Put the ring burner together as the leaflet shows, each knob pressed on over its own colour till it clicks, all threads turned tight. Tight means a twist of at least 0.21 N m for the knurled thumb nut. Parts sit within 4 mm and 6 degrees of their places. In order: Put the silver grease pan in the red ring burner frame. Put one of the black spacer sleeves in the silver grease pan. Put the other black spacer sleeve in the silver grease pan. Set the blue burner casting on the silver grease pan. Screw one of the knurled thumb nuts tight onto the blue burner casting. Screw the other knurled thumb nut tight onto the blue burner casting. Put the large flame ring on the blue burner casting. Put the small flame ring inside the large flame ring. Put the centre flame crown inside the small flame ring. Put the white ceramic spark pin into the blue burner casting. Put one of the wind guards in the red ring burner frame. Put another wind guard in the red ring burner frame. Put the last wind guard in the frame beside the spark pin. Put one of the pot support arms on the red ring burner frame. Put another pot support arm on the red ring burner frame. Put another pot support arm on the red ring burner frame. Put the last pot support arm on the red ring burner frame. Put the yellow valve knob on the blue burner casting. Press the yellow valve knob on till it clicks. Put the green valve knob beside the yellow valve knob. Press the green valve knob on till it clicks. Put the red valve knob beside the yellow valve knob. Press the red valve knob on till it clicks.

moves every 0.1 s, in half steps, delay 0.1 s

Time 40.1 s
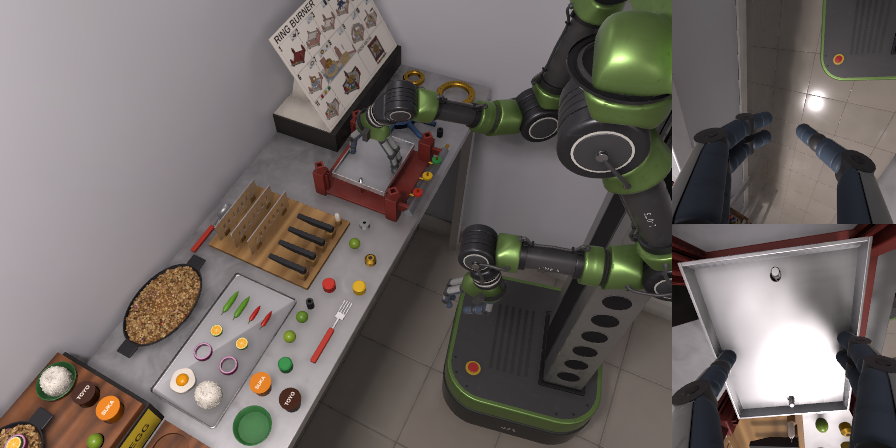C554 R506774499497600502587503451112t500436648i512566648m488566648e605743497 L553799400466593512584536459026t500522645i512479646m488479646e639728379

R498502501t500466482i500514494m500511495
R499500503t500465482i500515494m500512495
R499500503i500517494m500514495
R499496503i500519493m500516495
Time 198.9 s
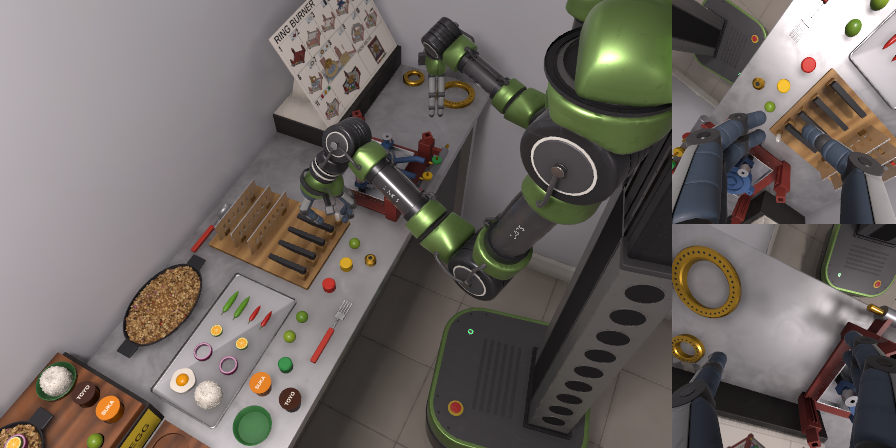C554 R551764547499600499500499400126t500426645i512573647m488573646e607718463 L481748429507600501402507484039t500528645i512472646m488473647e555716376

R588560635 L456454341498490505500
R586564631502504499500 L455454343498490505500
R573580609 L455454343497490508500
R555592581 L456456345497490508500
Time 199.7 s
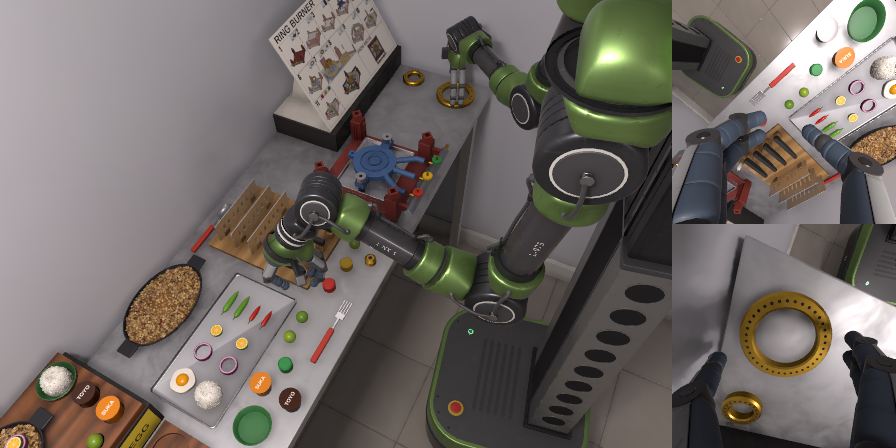C554 R569786577499600500498500400126t500426645i512573647m488573646e599717479 L467736379501600501404501473039t500528645i512472646m488473647e558718364

L495514476
R501502497 L499510492499500503500
hold
hold
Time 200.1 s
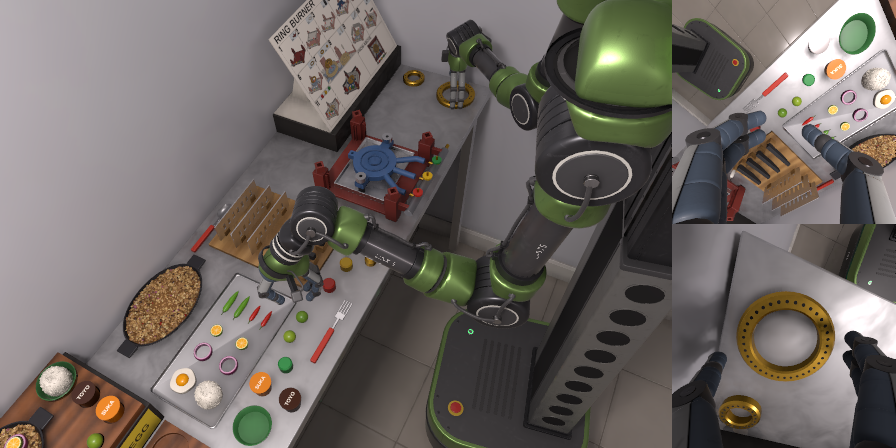C554 R569787577499600500498500400126t500426645i512573647m488573646e599718479 L466738376500600500404500472039t500528645i512472646m488473647e559718363

hold
hold
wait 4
R507502495499500498500
R510506494499502498500
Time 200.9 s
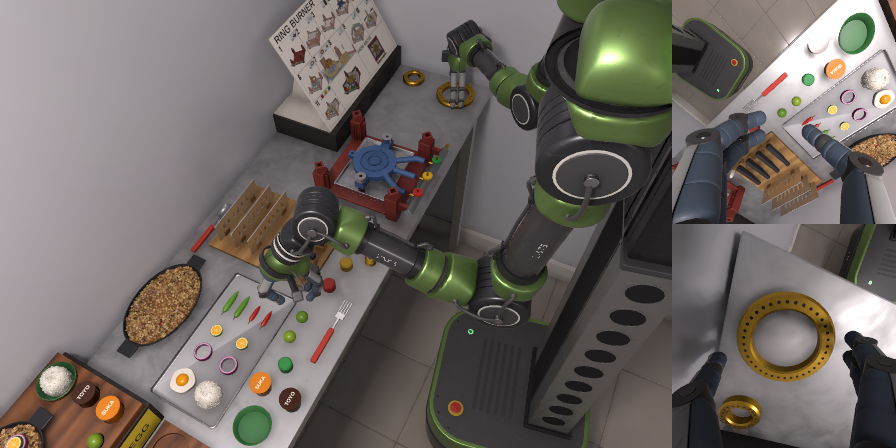C554 R569787577499600500498500400126t500426645i512573647m488573646e599718479 L466738377500600500404500472039t500528645i512472646m488473647e560718363

R510510494
R507512495
hold
hold
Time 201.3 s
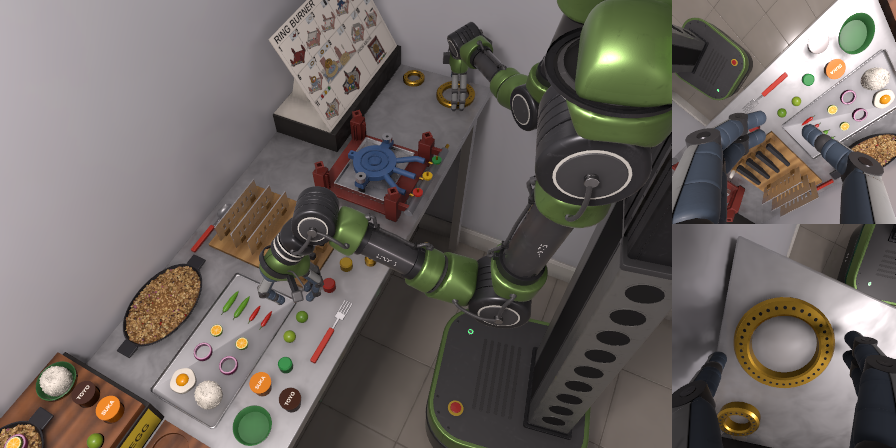C554 R570789576500600500497500400126t500426645i512573647m488573646e599718479 L466738377500600500404500472039t500528645i512472646m488473647e560718363

hold
hold
R501502497499500498500t500505500i500496500m500495500
R504504498499498498500t500506500i500495500m500494500
R502506499i500495500
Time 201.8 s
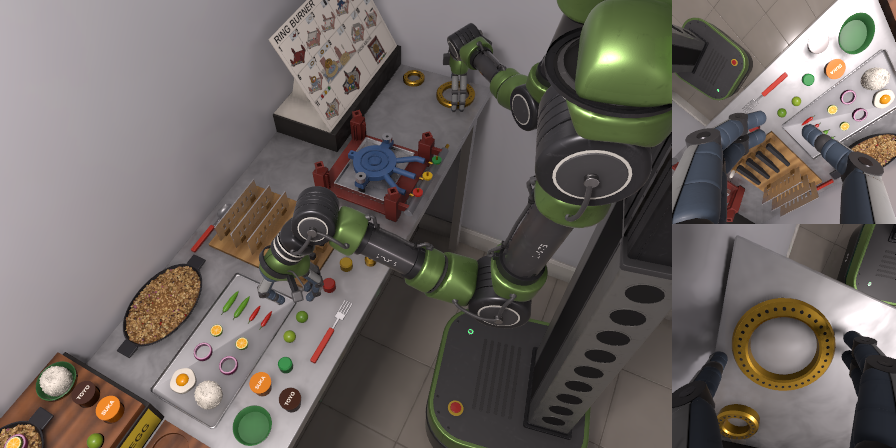C554 R570789576500600500497500400125t500429645i512571647m488571647e599718479 L466738377500600500404500472039t500528645i512472646m488473647e560718363

R502508499t500505500i500496500m500495500
Rt500506500i500495500m500495500
Rm500495500
Rt500500501i500496500m500495500
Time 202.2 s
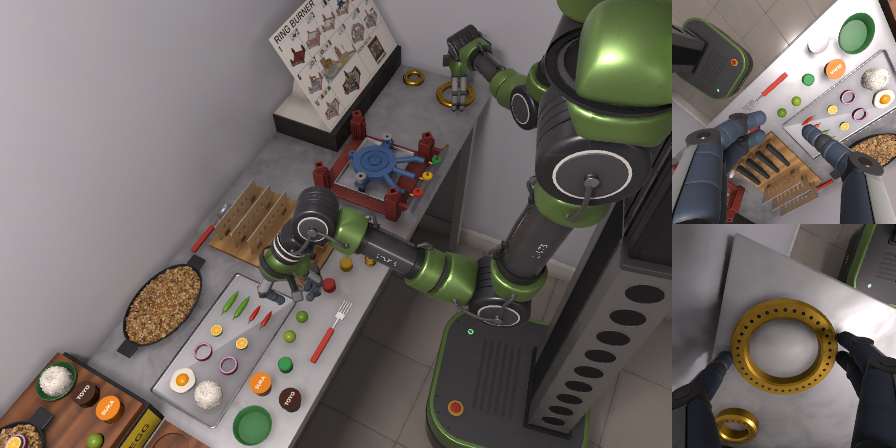C554 R570790576501600500498500400112t500435645i512564647m488564647e599718479 L466738377500600500404500472039t500528645i512472646m488473647e560718363

Rt500499501i500495500m500499500
hold
Ri500495500m500501500
Rt500507501i500496501m500494501
R502496499t500519503i500488502m500485502
R502482499t500530502i500479502m500476502
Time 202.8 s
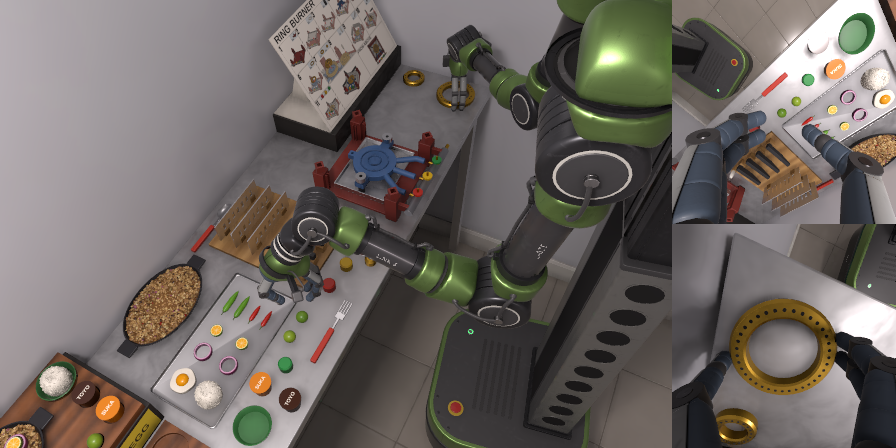C554 R570790576501600500498500400110t500434646i512562646m488562646e599718479 L466738376500600500404500472039t500528645i512472646m488473647e560718363

R502462499t500531502i500475502m500475502
R501426497t500531501i500474501m500474501
R499396492
R490376471
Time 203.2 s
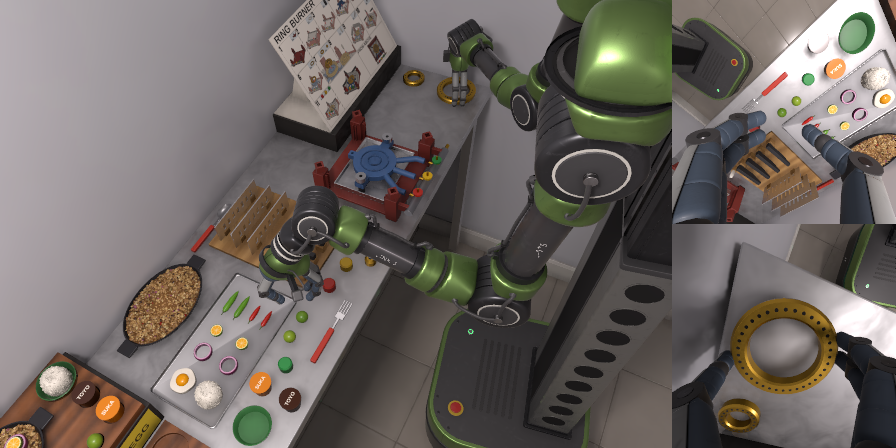C554 R570782576500600500498500400107t500437646i512561647m488562647e599718478 L466738377500600500404500472039t500528645i512472646m488473647e560718363

R480378446500496500500
R462402412500494500500
R448428385500490500500
R436450366501488502500
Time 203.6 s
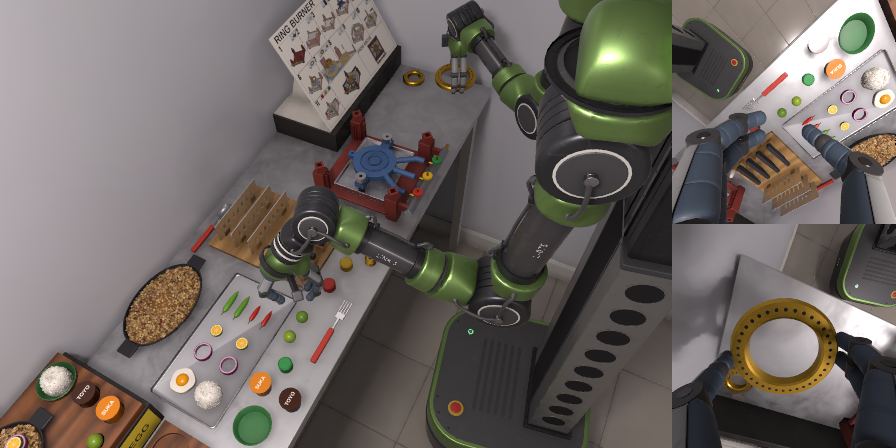C554 R566767567501600500500500400107t500437646i512561647m488562647e601718472 L466738377500600500404500472039t500528645i512472646m488473647e560718363

R431462358499488503500
R424468358499488503500
R417472361498488501500
R408472367498488501500
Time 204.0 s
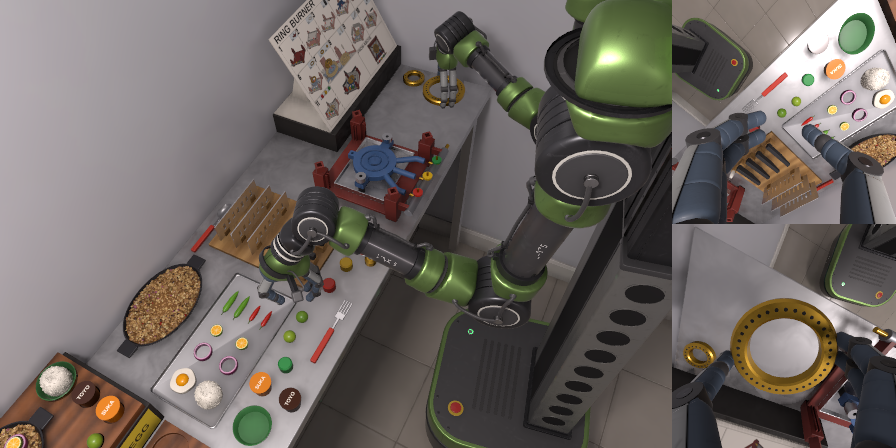C554 R555761546500600501506501400107t500437646i512561647m488562647e607718461 L466738376500600500404500472039t500528645i512472646m488473647e560718363

R400472372498488501500
R390472381499488503500
R385472387499488503500
R380472392501488502500
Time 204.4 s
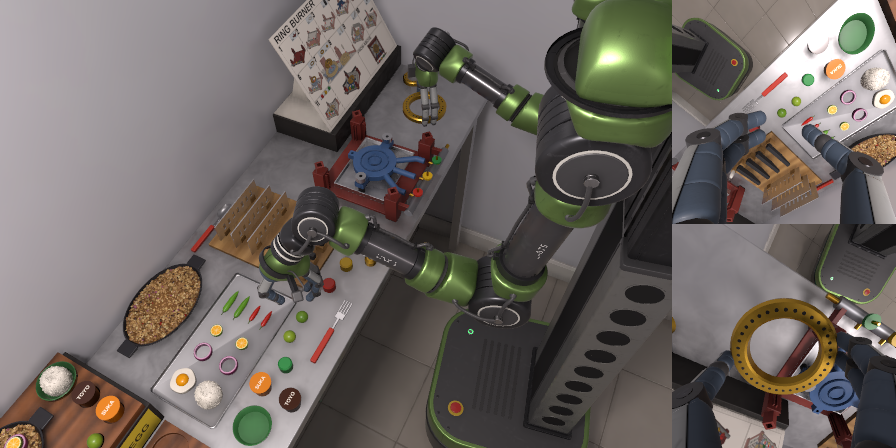C554 R537757524500600501513501401107t500437646i512561647m488562647e611718461 L466738377500600500404500472039t500528645i512472646m488473647e559718363

R376472393501488502500
R375476396499488503500
R377486401498488501500
R394516416498490501500
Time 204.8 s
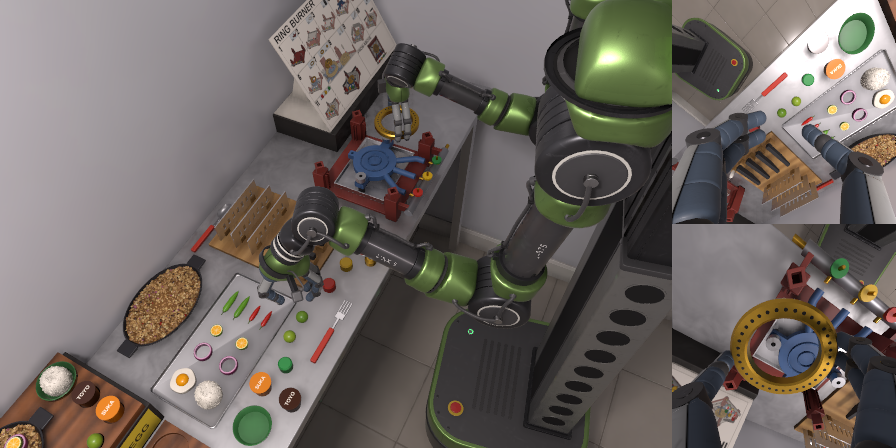C554 R517753507499600501520501402107t500437646i512561647m488562647e602719466 L466738377500600500404500472039t500528645i512472646m488473647e560718363

R416550433498492501500
R449582456 L504498498
R475596476
R490582491
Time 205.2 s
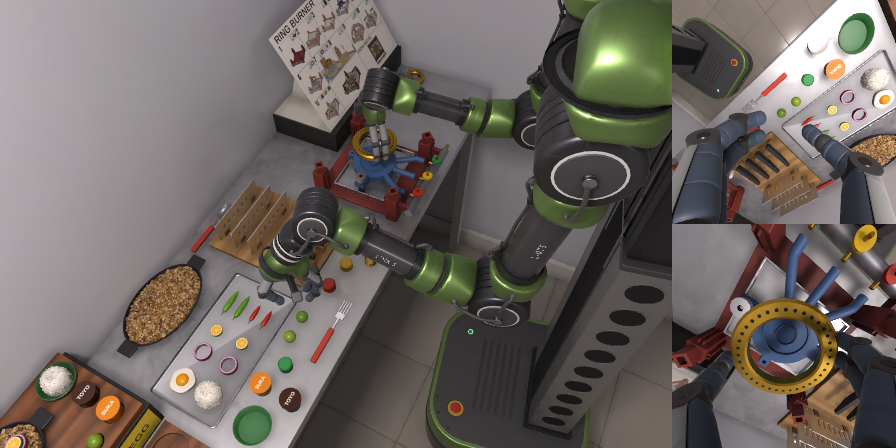C554 R506764499500600501523501403107t500437646i512561647m488562647e596718467 L466738376500600500404500472039t500528645i512472646m488473647e560718363

R499558498
R500530500
hold
hold
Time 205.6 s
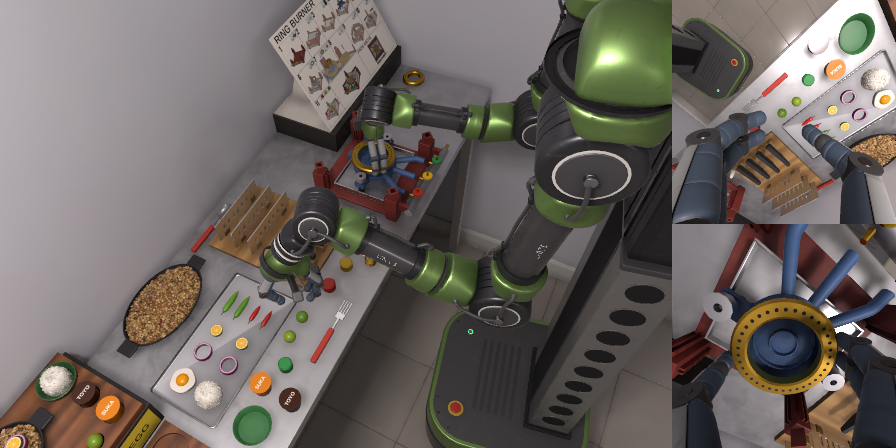C554 R506772499499600500523500403107t500437646i512561647m488562647e596718467 L466738376500600500404500472039t500528645i512472646m488473647e560718363

hold
hold
R505498502
R507498501
R509502501499500498500
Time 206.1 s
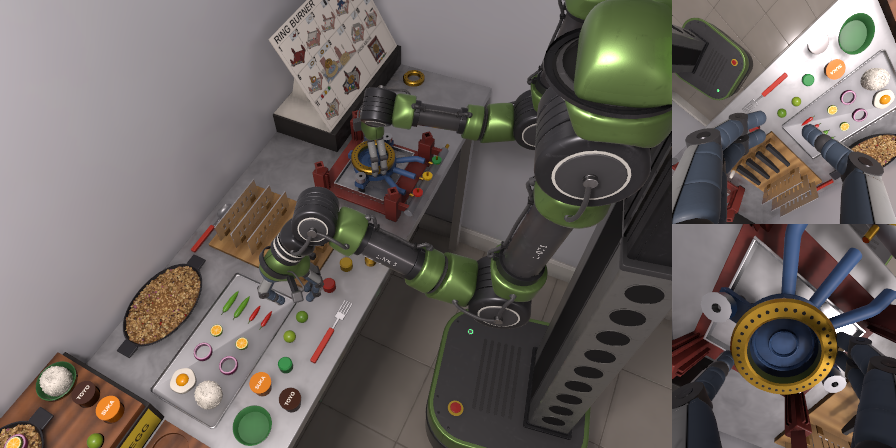C554 R506772499499600500523500403107t500437646i512561647m488562647e596718467 L466738376500600500404500472039t500528645i512472646m488473647e560718363

R507504501
R504508500
R503512501
R502512499
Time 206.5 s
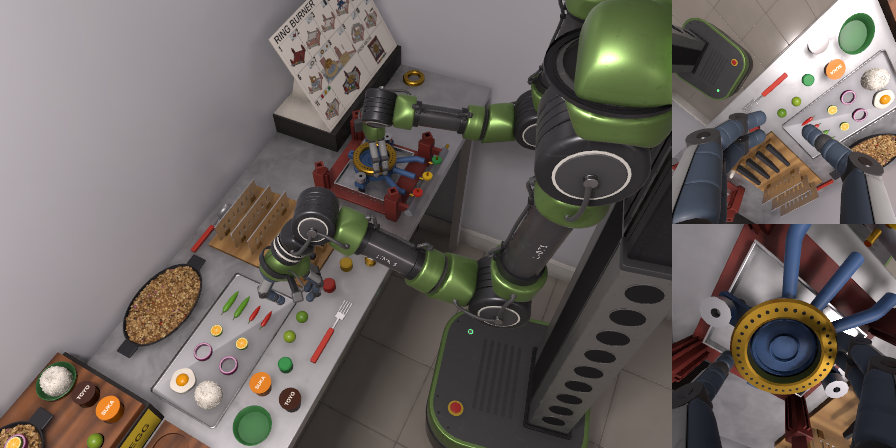C554 R507773499500600500523500403107t500437646i512561647m488562647e596718467 L466738376500600500404500472039t500528645i512472646m488473647e560718363

R502508499
hold
R502502499
hold
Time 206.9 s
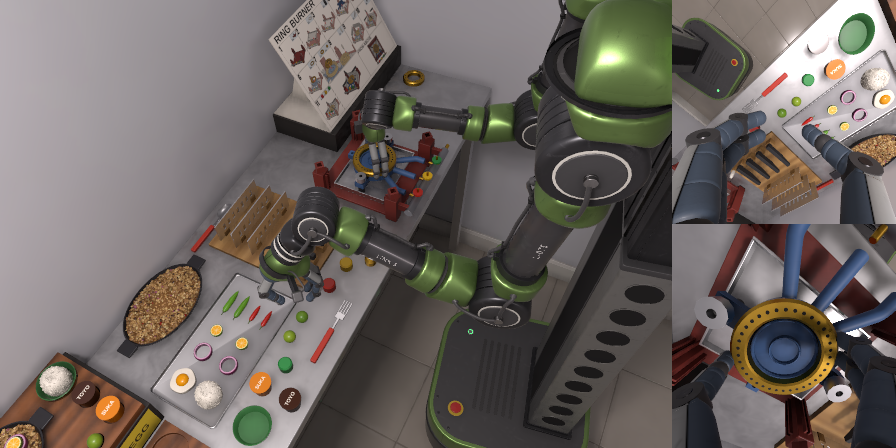C554 R507774499500600500523500403107t500437646i512561646m488562646e596718467 L466738376500600500404500472039t500528645i512472646m488473647e560718363

hold
R502504499t500522502i500480502m500480502
R504502498t500507501i500493501m500493501
R504494498t500499500i500501500m500501500
R504484498t500498500i500502500m500502500
R504474498t500498500i500504500m500504500
R502468499t500497500i500504500m500504500
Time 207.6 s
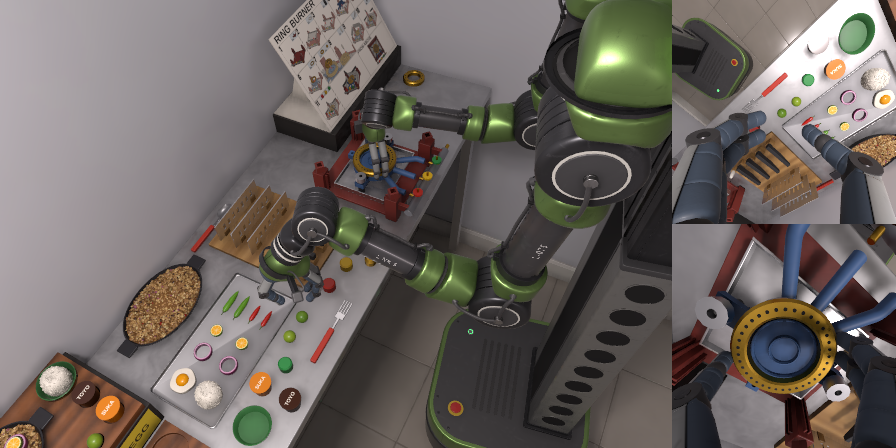C554 R507773499500600500523500403113t500434645i512564646m488564646e596718467 L466738376500600500404500472039t500528645i512472646m488473647e560718363

Rt500491500i500510500m500509500
R502486499t500493500i500508500
Ri500505500
hold
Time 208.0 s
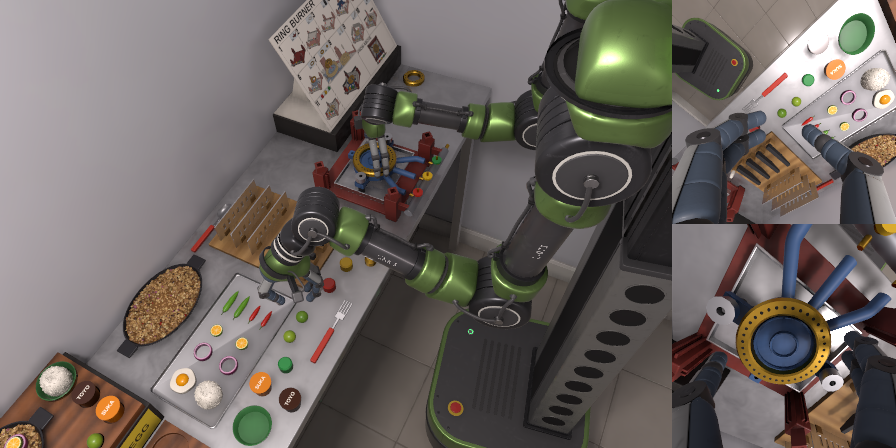C554 R507770499500600500523500403126t500426645i512573646m488573646e596718467 L466738376500600500404500472039t500528645i512472646m488473647e560718363

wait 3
R503500501
hold
hold
R510482513500502500500t500509500i500491500m500491500
R522468532500504500500t500513500i500487500m500487500
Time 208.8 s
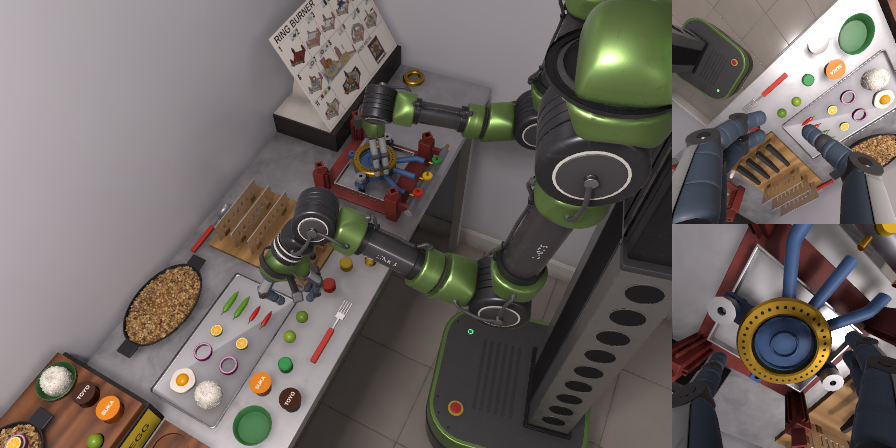C554 R507770499500600500523500403126t500428645i512572647m488571647e596718467 L466738376500600500404500472039t500528645i512472646m488473647e560718363

R544472571500506500500t500512500i500488500m500488500
R566488607500508500500t500512500i500488500m500488500
R581504633501510502500t500512500i500488500m500488500
R586512646503512501500t500502500i500499500m500499500
